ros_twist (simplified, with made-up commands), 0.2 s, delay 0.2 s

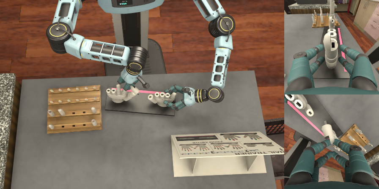R 472 -82 229, -1 -20 -98, 58 -80 16, 1, tips 19 -7 130, 19 11 131, -19 5 130, -19 -4 130. L 518 95 86, -22 -89 -41, -97 25 0, 36, tips 19 26 131, 19 -27 131, -19 -26 131, -19 26 131. Base. Camera 994 -103 1445, -35 6 -93, 16 99 0

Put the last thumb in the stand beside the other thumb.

right_twist: {linear: {x: 0.019, y: 0.089, z: -0.099}, angular: {x: -0.38, y: 0.30, z: 0.77}}
right_gripper: {position: 0.000}
right_thumb: {thumb_x: 0.000, thumb_y: 0.000, thumb_z: 0.000}
right_index: {index_x: 0.000, index_y: 0.000, index_z: 0.000}
right_middle: {middle_x: 0.000, middle_y: 0.000, middle_z: 0.000}
right_ring: {ring_x: 0.000, ring_y: 0.000, ring_z: 0.000}
left_twist: {linear: {x: 0.000, y: 0.002, z: 0.000}, angular: {x: 0.00, y: 0.00, z: 0.00}}
left_gripper: {position: 0.008}
left_thumb: {thumb_x: 0.000, thumb_y: -0.110, thumb_z: -0.041}
left_index: {index_x: 0.000, index_y: 0.157, index_z: -0.075}
left_middle: {middle_x: 0.000, middle_y: 0.157, middle_z: -0.075}
left_ring: {ring_x: 0.000, ring_y: -0.164, ring_z: -0.071}
cmd_vel: {linear: {x: 0.000, y: 0.000}, angular: {z: 0.00}}
